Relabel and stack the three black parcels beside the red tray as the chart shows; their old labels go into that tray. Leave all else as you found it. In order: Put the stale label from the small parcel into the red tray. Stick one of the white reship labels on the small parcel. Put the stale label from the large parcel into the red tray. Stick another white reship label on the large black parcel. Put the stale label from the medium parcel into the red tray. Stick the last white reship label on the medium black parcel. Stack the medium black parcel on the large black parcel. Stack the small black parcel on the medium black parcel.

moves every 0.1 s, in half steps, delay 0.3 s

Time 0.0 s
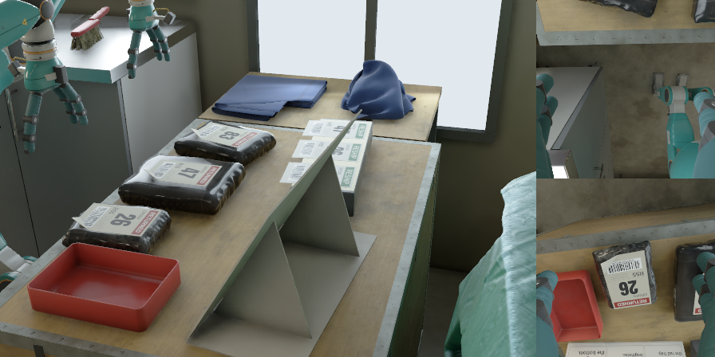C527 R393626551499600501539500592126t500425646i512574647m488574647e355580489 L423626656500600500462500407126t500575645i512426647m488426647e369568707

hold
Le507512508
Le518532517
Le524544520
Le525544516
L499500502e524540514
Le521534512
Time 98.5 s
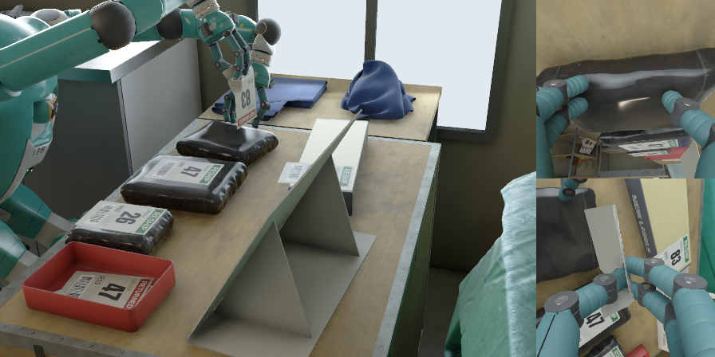C527 R479625631543587474574450455000t500496644i512506646m488500644e421583581 L479666658471586458577495436070t500544645i512458646m488456647e430615717

R471502411499496502500e483492401
R466502398502496501500e473494388 Li500499501m500496501
R465502395502496501500e464496388
R466504393499496502500
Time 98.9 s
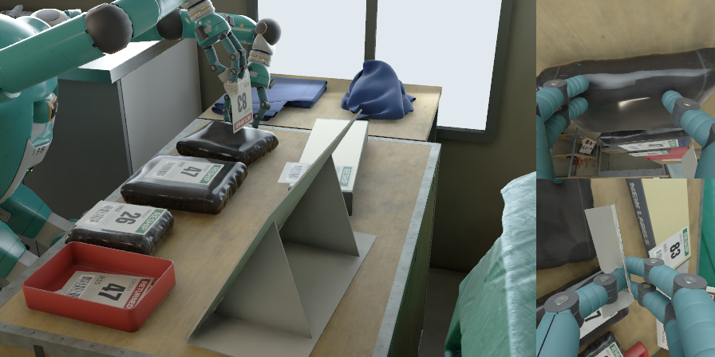C527 R476625623543586474574450456000t500496644i512506646m488500644e420583571 L479666658471586458577495436070t500544645i512458647m488456647e430615717

R466502393499496502500 Lt500498500i500499500
R465502395499496502500 Lm500497501
R465502395499496502500i500475486m500491496 Li500498500
R465502395e426504412
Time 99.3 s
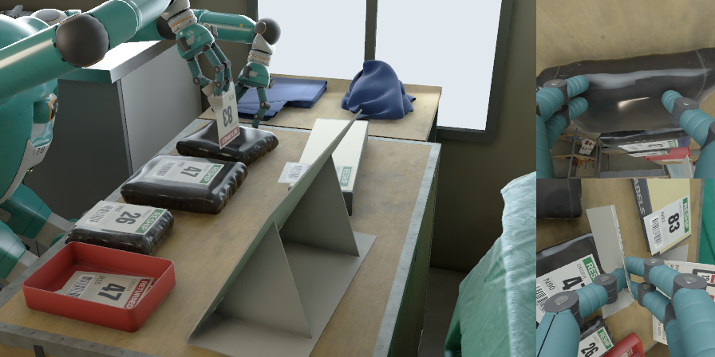C527 R468625600544586476576450458000t500496644i512506646m488500644e413582547 L479665658471586458577495437070t500544646i512458647m488456647e430615718

R466502393499498502500
R464502394499496502500 Lm500498501
R464504394501496503500 L496530500
R464502393499496502500 Lt500498500i500497501
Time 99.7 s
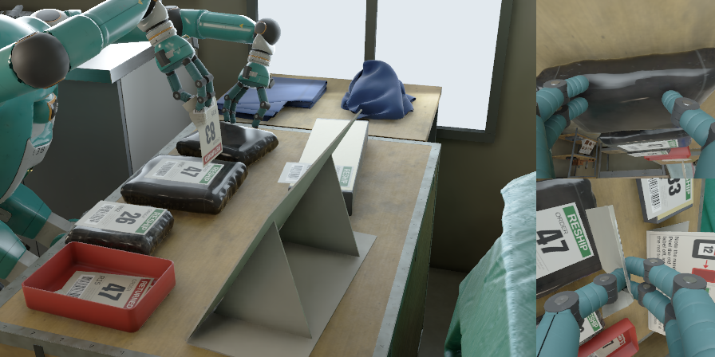C527 R460625578545586477577450461000t500496644i512505645m488500644e399584526 L479666658471586458577495437070t500544646i512458646m488456647e430615718

R466502393499496502500 Lm500498501
R465502395499496502500
R464504394499496502500 Lm500499501
R464502393
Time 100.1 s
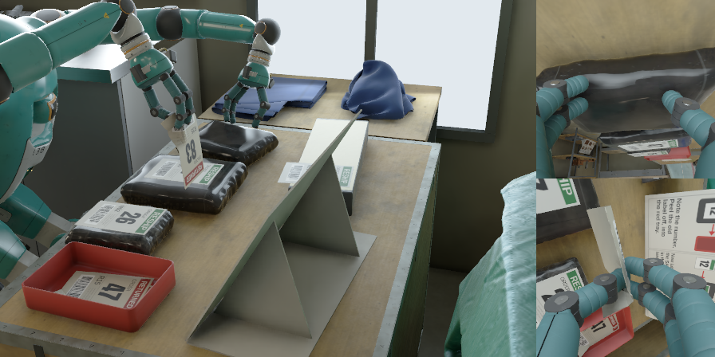C527 R452625558545587479578450463000t500496644i512505645m488500644e380587511 L479666658471586458577495437070t500544646i512458646m488456646e430615718

R464502393500496500500
R464502394e408518488 Li500496500
R464502394499496502500
R464502394499496502500 Lm500500501
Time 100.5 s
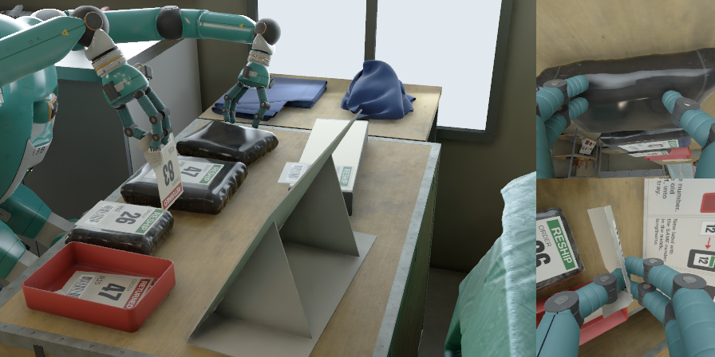C527 R443625532545587480580450466000t500496644i512505645m488500644e358591503 L479666658471586458577495436070t500544645i512458647m488456647e430615717

R464504394499496502500
R466504398500496500500e445516503
R469502406e459516503
R476502429498498499500
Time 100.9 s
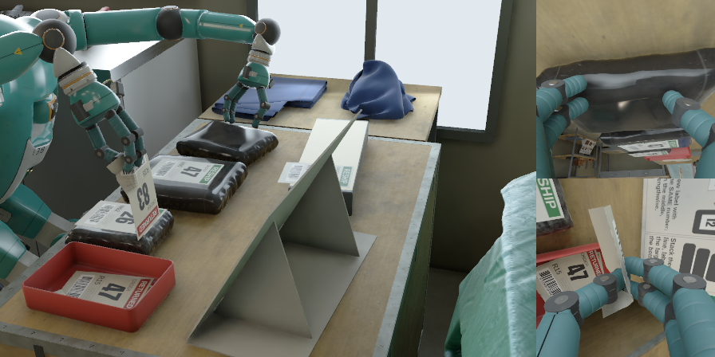C527 R435626509546587482581451468000t500496644i512505645m488500644e340594501 L479666658471586458577495436071t500544645i512456647m488456646e430616718

R485502453 Li500500501
R495502478499500502500
Ri500475485m500492497 Li500501501
Lt500497500
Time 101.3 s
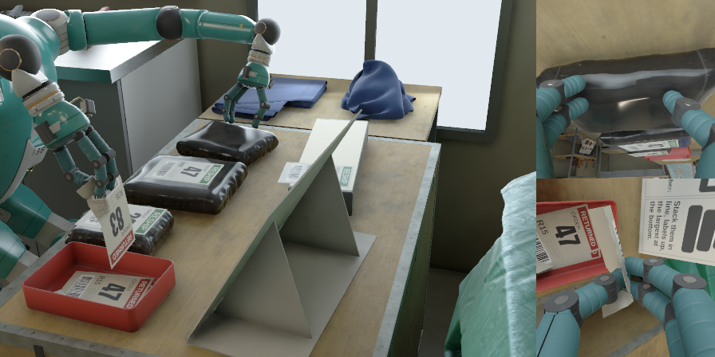C527 R428626490547587483581450470000t500496644i512505645m488500644e330597502 L479666658471586458577495437072t500545645i512455646m488456646e430616718

hold
Li500502500m500500501
hold
hold
